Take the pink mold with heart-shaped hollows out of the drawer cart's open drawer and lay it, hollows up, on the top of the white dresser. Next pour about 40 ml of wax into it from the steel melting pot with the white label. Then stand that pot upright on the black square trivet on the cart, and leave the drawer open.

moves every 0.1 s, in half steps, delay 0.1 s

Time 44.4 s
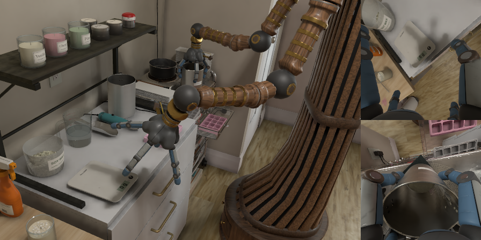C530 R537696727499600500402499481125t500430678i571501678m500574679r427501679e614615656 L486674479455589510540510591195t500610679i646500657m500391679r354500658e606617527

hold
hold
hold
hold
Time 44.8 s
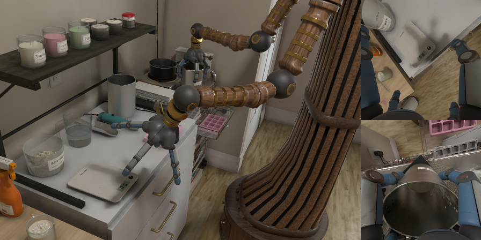C530 R537696727499600500402499481125t500430678i572501678m500574679r427501679e614615656 L486674479455589510540510591195t500610679i646500657m500391679r354500658e606617527

hold
hold
hold
hold
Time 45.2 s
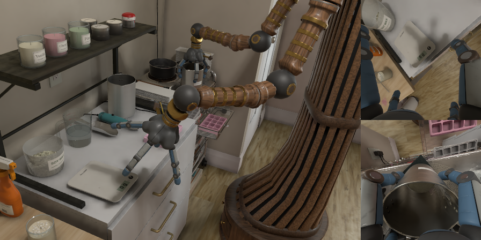C530 R537696727499600500402499481125t500430678i572501678m500574679r427501679e614615656 L486674479455589510540510591195t500610679i646500657m500391679r354500658e606617527

hold
Rt500516498i474501496m501473497r525499497
R503504501t500506499i490500499m501490499r510500499
R504502502t500499500i501500500m500501500r499500500
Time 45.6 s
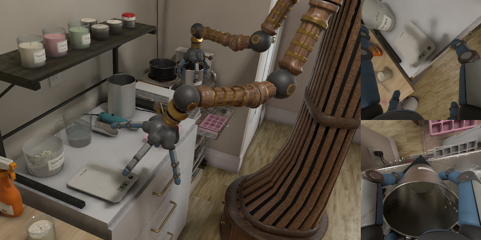C530 R537696727499600500402499481125t500429678i572501678m500574679r427501679e614615656 L486674479455589510540510591195t500610679i646500657m500391679r354500658e606617527

R504500502t500499500i501500500m500501500r499500500
Rt500498500i501500500m500501500r499500500
R501496502t500498500i501500500m500501500r498500500
R503484501t500494500i504500500m500504500r495500500
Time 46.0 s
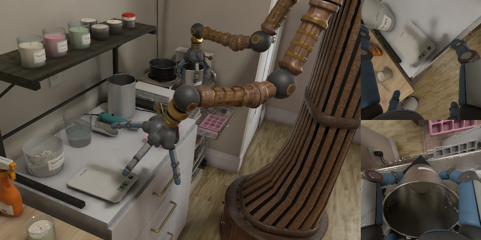C530 R537696727499600500402499481129t500427678i574501678m500576679r425501679e614615656 L486674479455589510540510591195t500610679i646500657m500391679r354500658e606617527

R503468501t500489500i511499500m500511500r490499500
R503450501t500486500i515499500m500514500r486499500
R503436501i511499501m500509500r491499500
R503426501i505500500m500503499e481490489
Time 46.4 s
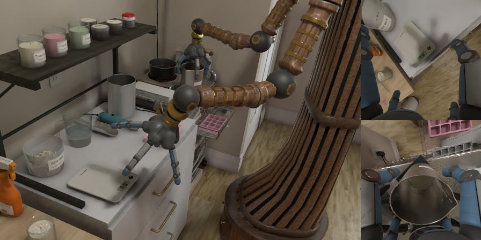C530 R537690727499600500402499481150t500416678i584500679m500586679r416501679e614615656 L486674480455589510540510591195t500610679i646500657m500391679r354500658e606617527

R503424501500500500500e481488486
R506428498503500505500e500498488
R512438497504500509500e518506488
R517450496505500511500
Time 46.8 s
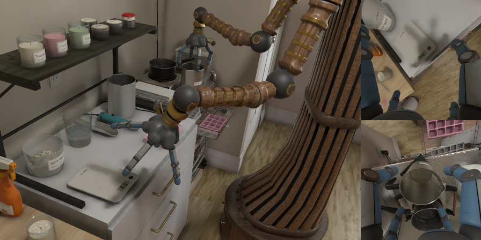C530 R538672727496600502402496481158t500411678i589500679m500589678r412500679e613614653 L485674479455589510540510591195t500610679i646500657m500391679r354500658e606617527

R517458496505500511500
R514470496504500509500
R511480498503500508500
R504490500
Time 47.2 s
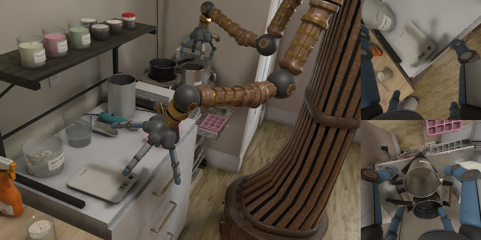C530 R540663726488599505403489480158t500411678i589500679m500589678r412500679e621617652 L486674479455589510540510591195t500610679i646500657m500391679r354500658e606617527

R503496501
hold
hold
R503500501
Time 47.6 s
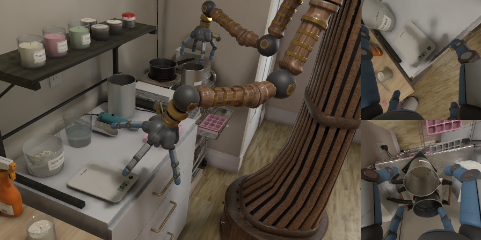C530 R540663726487599506403488480158t500411678i589500679m500589678r412500679e623618652 L485674479455589510540510591195t500610679i646500657m500391679r354500658e606617527

hold
R503502501
hold
R501502502
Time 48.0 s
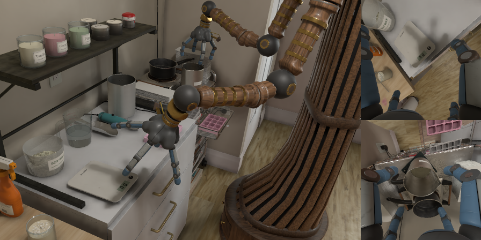C530 R540663726487599506403488480158t500411678i589500679m500589678r412500679e623618652 L486674479455589510540510591195t500610679i646500657m500391679r354500658e606617527

hold
R504500502
hold
hold
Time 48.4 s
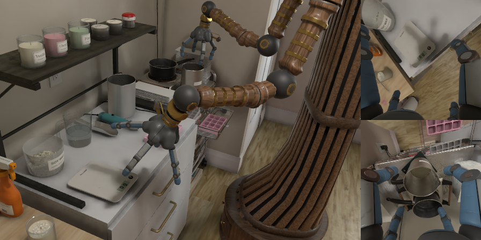C530 R540663726487599506403488480158t500411678i589500679m500589678r412500679e623618652 L486674479455589510540510591195t500610679i646500657m500391679r354500658e606617527

hold
hold
hold
hold
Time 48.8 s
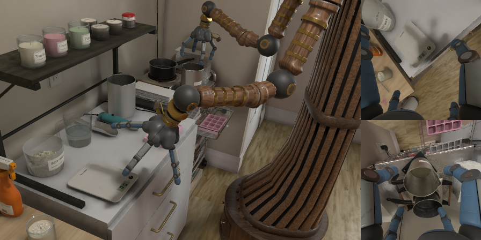C530 R540663726487599506403488480158t500411678i589500679m500589678r412500679e623618652 L486674479455589510540510591195t500610679i646500657m500391679r354500658e606617527

hold
hold
hold
hold
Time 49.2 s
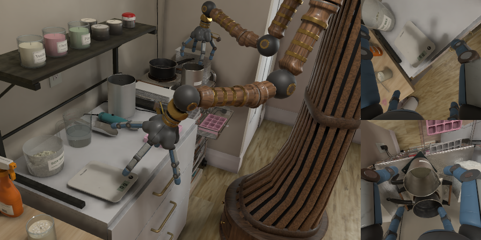C530 R540663726487599506403488480158t500411678i589500679m500589678r412500679e623618652 L486674479455589510540510591195t500610679i646500657m500391679r354500658e606617527

hold
hold
hold
hold
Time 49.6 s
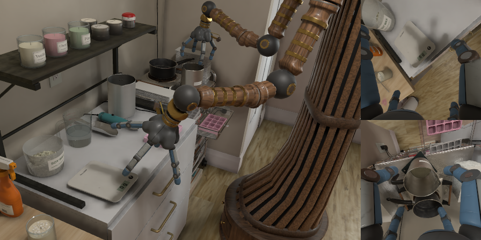C530 R540663726487599506403488480158t500411678i589500679m500589678r412500679e623618652 L486674479455589510540510591195t500610679i646500657m500391679r354500658e606617527

hold
hold
hold
hold
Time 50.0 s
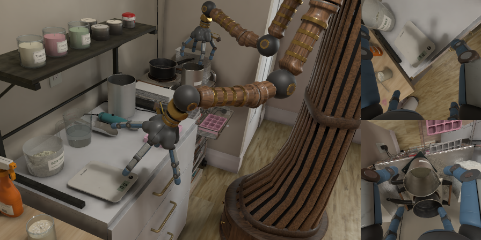C530 R540663726487599506403488480158t500411678i589500679m500589678r412500679e623618652 L486674479455589510540510591195t500610679i646500657m500391679r354500658e606617527

done
